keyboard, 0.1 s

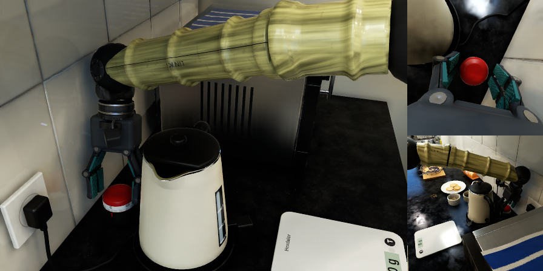R -161 469 572, -4 96 -26, -98 0 18, 74. Camera 536, 1 52 86, 100 -1 0

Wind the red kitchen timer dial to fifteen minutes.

> a1 f3 s1
